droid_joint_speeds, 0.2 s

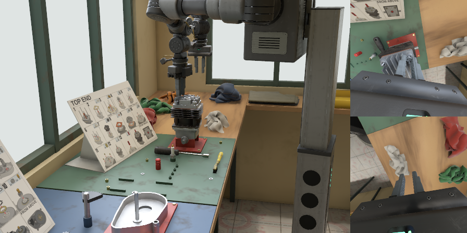R joints 103 41 -119 110 -68 3 -124, 489 -311 1088, 0 0 -100, 98 18 0, 20. L joints 92 -8 -112 85 -68 4 -14, 470 -39 1036, 0 0 -100, -30 -95 0, 15. Torso joints 921. Base. Camera -261 1545 1435, 41 -87 -28, -90 -43 -1

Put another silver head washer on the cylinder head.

[0.00, 0.00, 0.00, 0.00, 0.00, 0.00, 0.00, 0.81, 0.01, 0.00, 0.01, 0.01, -0.01, 0.01, 0.01, 0.88, 0.000, 0.000, 0.000, 0.00]
